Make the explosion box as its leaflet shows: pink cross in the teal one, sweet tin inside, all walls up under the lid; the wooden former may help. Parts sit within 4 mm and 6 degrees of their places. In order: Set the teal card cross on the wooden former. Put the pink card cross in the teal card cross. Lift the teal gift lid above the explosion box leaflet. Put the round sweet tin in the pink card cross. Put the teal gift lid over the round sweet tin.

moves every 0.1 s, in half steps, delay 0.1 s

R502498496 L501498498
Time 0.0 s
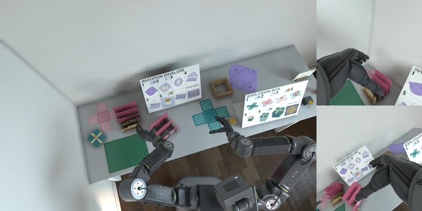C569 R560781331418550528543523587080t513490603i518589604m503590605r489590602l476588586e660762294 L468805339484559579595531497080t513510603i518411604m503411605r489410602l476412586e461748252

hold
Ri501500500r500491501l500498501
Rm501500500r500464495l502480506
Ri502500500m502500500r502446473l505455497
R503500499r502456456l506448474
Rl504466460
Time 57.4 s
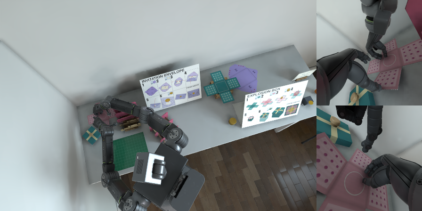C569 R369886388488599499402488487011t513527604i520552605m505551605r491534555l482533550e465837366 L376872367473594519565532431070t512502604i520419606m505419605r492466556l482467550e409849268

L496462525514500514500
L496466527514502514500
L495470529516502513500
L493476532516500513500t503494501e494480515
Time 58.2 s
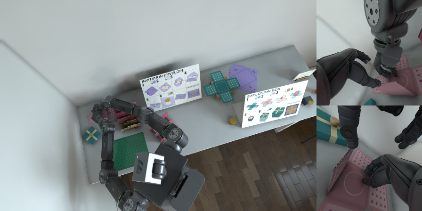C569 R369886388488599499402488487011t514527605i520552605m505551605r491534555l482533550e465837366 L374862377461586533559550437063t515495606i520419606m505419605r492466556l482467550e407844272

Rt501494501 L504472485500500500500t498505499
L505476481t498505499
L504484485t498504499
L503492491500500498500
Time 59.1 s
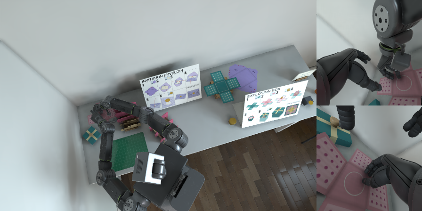C569 R369886388488599499402488487011t513527605i520552605m505551605r491534555l482533550e465837366 L375859374462586533559550436068t513501605i519420606m505421605r492466556l482467550e404842270

L517536455499522496500
L524548439501532496500t500496500m500505500
R504506497500500500500 L528554435504538497500t500496500i500502500m500505500
Rt499494500 L528558438508542499500m500505500
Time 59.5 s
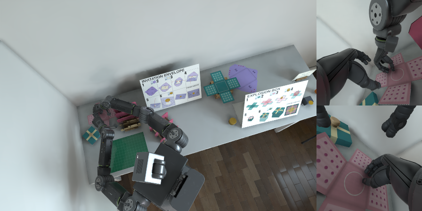C569 R369886388488599499402488487011t513527605i520552605m505551605r491534555l482533550e465837366 L378865366468587538550550429059t513497605i519423606m505426605r492466556l482467550e401848258

L525562445510542500500t500496500i500502500m500505500
L520564460510540500500t500496500i500502500m500505500
L514560475508538499500i500502500m500505500
L507548493508532499500t500496500i500502500m500505500
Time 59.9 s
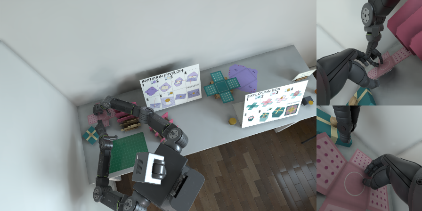C569 R369886388488599498402488487012t512526604i520552605m505551605r491534555l482533550e465838366 L382875360478584549532554422051t513492605i519425606m505432605r492466556l482467550e399851245

Rt500495502 L501534504508524499500i500502500m500505500
L498520514t500496500i500502500m500505500
L497514519506506501500t500496500i500502500m500505500
L497508521506502501500t500496500i500502500m500505500
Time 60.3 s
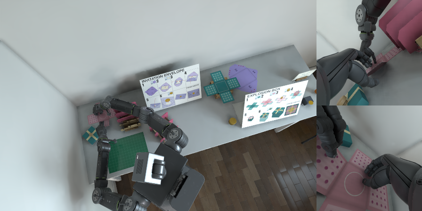C569 R369886388488599498402488487012t513527604i520552605m505551605r491534555l482533550e465837366 L382880361484583554524556421043t513488605i519427606m505438605r492466556l482467550e398850245

L497508519506500501500t500496500i500503500m500505500
L496504513506500501500t500496500m500505500
Rt500495501 L497500509506500501500t500496500i501502500m500505500
L498496502507500503500t500496500i501503500m500505500
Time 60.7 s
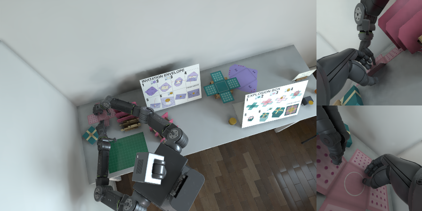C569 R369886388488599498402488487012t513527604i520552605m505551605r491534555l482533550e465837366 L382881364483580557523560423033t513483605i520430606m505445605r492466556l482467550e400852247

L500496502t500495500i500504500m500505500
L502496500507500503500t500495500m500505500
L500496500t500495500i500505500m500505500
L500494500506500501500t500495500i500506500m500505500
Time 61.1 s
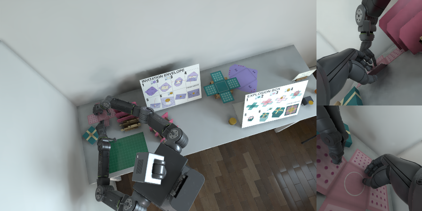C569 R369886388488599498402488487012t513527604i520552605m505551605r491534555l482533550e465837366 L381880365482578560522562425023t513478605i520434606m505450606r492466556l482467550e402854247

L502496500506500501500t499495500i500506500m500505500
L503498495t499495500i500507500m500506500
L505502491t500495500i500507500
Rt500496501 L503500491t500494500i500507500
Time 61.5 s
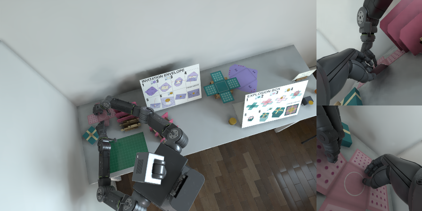C569 R369886388488599498402488487012t513527604i520552605m505551605r491534555l482533550e465837366 L382880364482577562522564427009t513472605i520444606m505457606r492466556l482467550e403855246

Lt500494499i500507499
Lt500494499i500507499
Lt500499499i500507499
Li500505500
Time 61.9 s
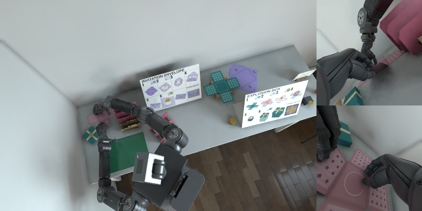C569 R369886388488599498402488487012t513527604i520552605m505551605r491534555l482533550e465837366 L382880364482577562522564427002t513469605i520452605m505457606r492466556l482467550e403855245

Li500504500
Li500504500
Li500504500
R504490499 Lt501486495i498505497m499508495r500500499l500500499
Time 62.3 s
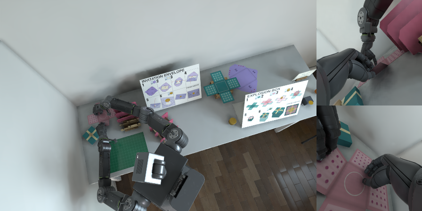C569 R369886388488599498402488487012t513527604i520552605m505551605r491534555l482533550e465837366 L382880364482577562522564427000t513470604i520456605m505457606r492466556l482467550e403855245

R504460499 L500496498t503474487i497510494m499514491r500500497l500500498
R516428510t499497501 L497494496t505467481i496513492m498517489l501500498
R533406525t500502500 L493490495t505469482l501500498
R554410546t500503499 L487490492i497512494m499517489r500500498l501500498
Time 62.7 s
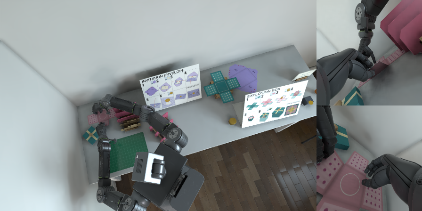C569 R372875391488599499402488488014t512524605i520552605m505551605r491534555l482533550e468837370 L381879363482577562522564427000t513466603i521459603m506458605r492466553l483467548e403855245

R569422561498500500500t500503499 L481490493i495510495r500500498
R572440565 L474488492r500500498l500500498
R565454558 L474482492i497512494r500500498l500500498
R547468541 L479474493502500502500
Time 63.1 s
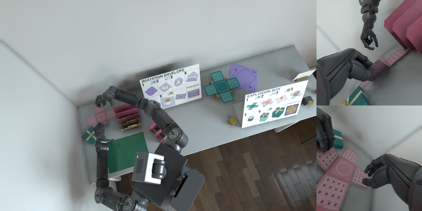C569 R382865401487599498402487488012t512527605i520552605m505551605r491534555l482533550e477835377 L377877362482577562522564427000t513465603i519457604m505459605r492467550l482467545e400852244

R528480522 L481464495t504471483i497514493r500500498l500499498
L485458494504500501500
L489450494506500501500
R502498498 L490440491509500503500t503472484i498516492r500499499l500499499e480478489
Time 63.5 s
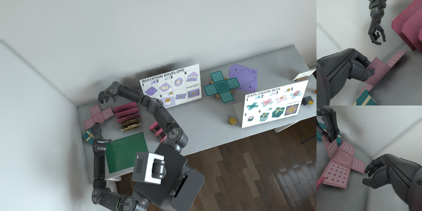C569 R385864403488599498402487488012t512527605i520552605m505551605r491534555l482533550e479834379 L375871362481575563521566428000t513465603i518456605m505459605r492467549l482466544e397849243

L494426489513500504500e481480485
L496414487517498505500
L497406484519498505500
L501398484519494505500i498517491m499515490r500499499l500499499
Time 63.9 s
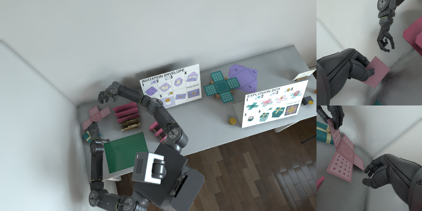C569 R385864403488599498402488488012t512527605i520552605m505551605r491534555l482533550e479834379 L373858360479569569520572434000t513464603i517456605m505460604r492466548l482465543e395847240

L503384483519492507500
L505372481521488507500
L507364481522486509500
L510360486521484507500t502473484i496515491r499499499e494488515
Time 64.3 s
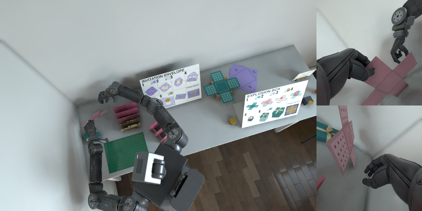C569 R385864403488599498402488488012t512527605i520552605m505551605r491534555l482533550e479834379 L374838358472560575521580443000t514465603i520456605m505459605r492465547l482464542e394846238

L512360496517484507500
L513358508513484504500
L515360520507482503500
L519362529502482502500
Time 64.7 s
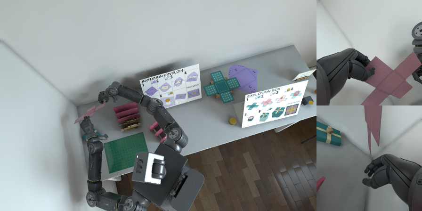C569 R384864403488599498402488488012t512527605i520552605m505551605r491534555l482533550e479834379 L375814358463554576524584452000t513465603i520456604m505459605r491464547l482464542e392841245

L520362533502482502500
L520362533500482502500e495420588
L520364533500482500500e498412585
Re496492503 L517378530500482500500t501473485i496515493m498516489e503414579
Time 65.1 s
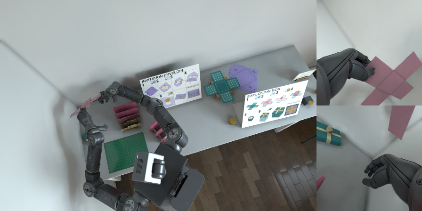C569 R385864403488599498402488488012t512527605i520552605m505551605r491534555l482533550e479834379 L378789365454553571529585455000t513465603i520456604m505459605r491464547l482464542e390828260

L516398524500486500500
L513426516502490502500
L507458507t501474485i497517491m498516489
hold
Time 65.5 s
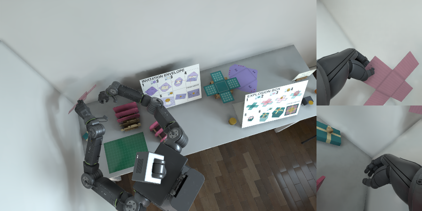C569 R385864403488599498402488488012t512527605i520552605m505551605r491534555l482533550e480833379 L379778368451553569531585457000t513464603i518456605m505459605r491464547l482464542e391818268

hold
L499498496500500500500
Li496515492
hold
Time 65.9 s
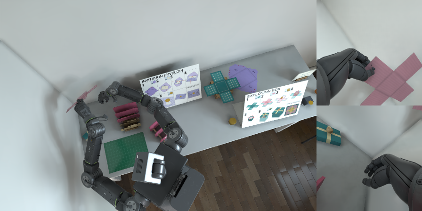C569 R385864403488599498402488488012t512527605i520552605m505551605r491534555l482533550e480833379 L379777368450553569531585457000t513464603i520456605m505459605r491464547l482464542e392818269

R497498496t500497500i500503500m500504500
R472498489t500491500i500509500m500509500
R441498477500500498500t500486500i500514500m500514500
R419498455495500497500m500512500
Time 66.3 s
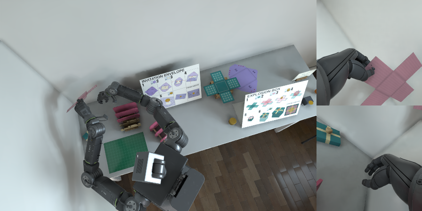C569 R381864402488599497402488488027t512519605i520560605m505559605r491534555l482533550e476832378 L379777368450553569531585457000t513464603i520456605m505459605r491464547l482464542e392818269

R413500429491502495500
R429502402485502494500
R448504385479504493500
R463504376474504492500
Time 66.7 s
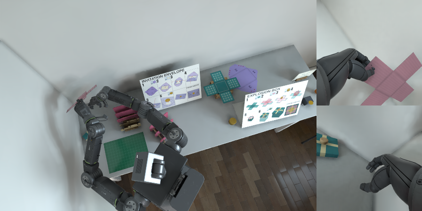C569 R367865386492599488401490490041t512512604i520566605m505567605r491534555l482533550e464829370 L379777368450553569531585457000t513464603i520456605m505459605r491464547l482464542e392818269

R471506373474506490500
R472506371472504491500 Lt500474485i496516491m498517488
R472508371472504491500
R473506375472504491500
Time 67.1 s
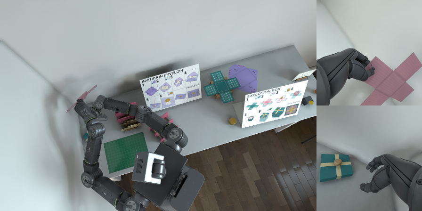C569 R363866364497596473400495494041t512512605i520566605m505567605r491534555l482533550e460833364 L379777368450553569531585457000t513465603i520457604m505459605r491464547l482464542e392818269

R474506381474504490500
R478504396476504492500
R484504417481504493500
R491500449
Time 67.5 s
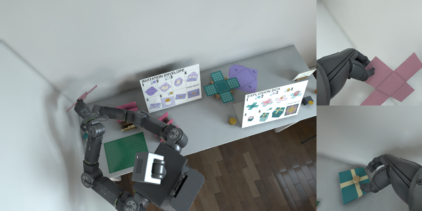C569 R359867347501592461400500497041t512512605i520566605m505567605r491534555l482533550e456834357 L379777368450553569531585457000t513465603i520457604m505459605r491464547l482464542e392818269

hold
R501498492
hold
hold
hold
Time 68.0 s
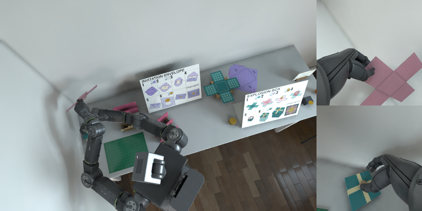C569 R359867346501591459400500497041t512512605i520566605m505567605r491534555l482533550e455835356 L379777368450553569531585457000t513465603i520457604m505459605r491464547l482464542e392818269

hold
R504498499
Lt500475486i496515492
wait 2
R502520500
R502542498
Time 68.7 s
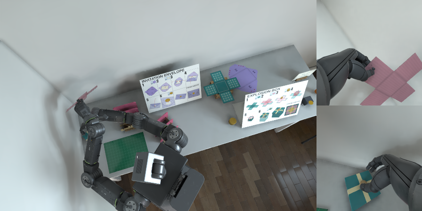C569 R359867346501591459400500497041t512512605i520566605m505567605r491534555l482533550e455835356 L379777368450553569531585457000t513465603i520457604m505459605r491464547l482464542e391818269

R502552498
R502550498
R502542500
R504538499
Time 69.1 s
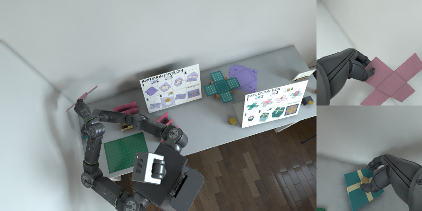C569 R359876346502591459400500497041t512512605i520566605m505567605r491534555l482533550e455837353 L379777368450553569531585457000t513465603i520457604m505459605r491464547l482464542e391818269

R504524497
R504514497
hold
hold
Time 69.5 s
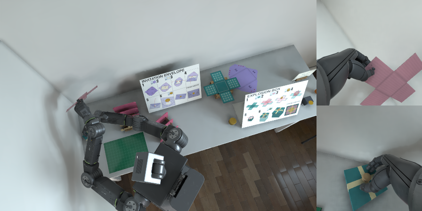C569 R359880346501591459400500497041t512512605i520566605m505567605r491534555l482533550e455838352 L379777368450553569531585457000t513465603i520457604m505459605r491464547l482464542e392818269

hold
Rt500504500i500498500m500497500
Rt500506500i500495500m500495500
Rm500495500
Rt500505500i500496500m500495500
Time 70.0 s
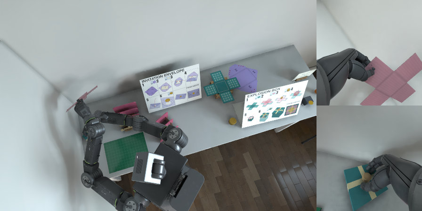C569 R359880346501591459400500497033t512517605i520562605m505563605r491534555l482533550e455838352 L379777368450553569531585457000t513465603i520457604m505459605r491464547l482464542e391818269

Rt500504500i500496500m500495500
Rt500504500i500496500m500495500
Rt500504500i500496500m500495500
Rt500505500i500496500m500495500
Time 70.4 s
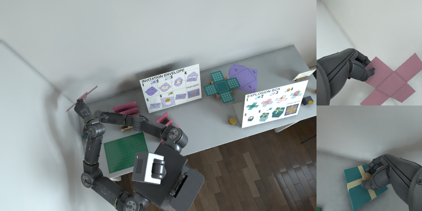C569 R359880346501591459400500497022t513522605i520557605m505556605r491534555l482533550e455838352 L379777368450553569531585457000t513465603i520457604m505459605r491464547l482464542e391818269

Rt500505500i500496500m500495500
Rt500499500i500496501m500499500
Ri500496500
Rt500499499i499495500m500500499
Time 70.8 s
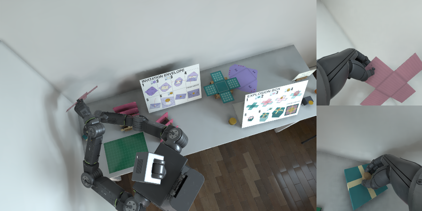C569 R359880346501591459400500497020t513521605i520553605m505555606r491534555l482533550e455838352 L379777368450553569531585457000t513465603i520457604m505459605r491464547l482464542e391818269

Ri499494500
Rt500507499i499498499m500497499
Rt501516496i499495498m500493498r500500498l501500498
Rt502520494i499494497m500492497
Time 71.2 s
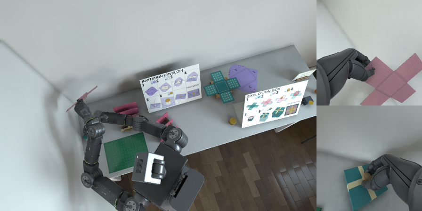C569 R359880346501591459400500497016t512523604i520552605m505554605r491534554l482533549e455838352 L379777368450553569531585457000t513465603i520457604m505459605r491464547l482464542e391818269

Rt502519494i499491497m500492497r500500497
Rt502520493i498490496m499490496l501500498
Rr500500498
Rr500500498l500500498
Rr500500498l500500498
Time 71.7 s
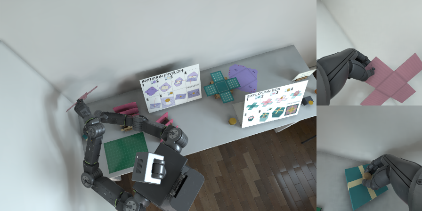C569 R359880346501591459400500497015t512524604i519551605m504554605r492534551l482533547e455838352 L379777368450553569531585457000t513465603i520457604m505459605r491464547l482464542e391818269

hold
Rr500500498l500500498 Lt499475487m498518487
R502494500 L504496497
R504488499e496482503 L504488497e500490500
R504476499r500501498l500501499e496470503 L502476498e500478500
